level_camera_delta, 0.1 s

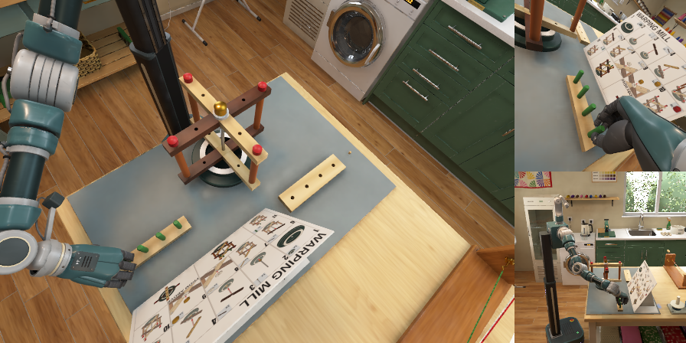R -270 658 54, 2 100 1, 99 -2 -11, 10, tips 16 36 125, 21 62 126, 4 60 126, -13 69 122, -28 71 109. Base. Camera 726, 8 91 41, 100 -9 0

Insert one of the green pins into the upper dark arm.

R500500500500500500494t500501500i500495500m500495499r500500500l500500500 B500500500
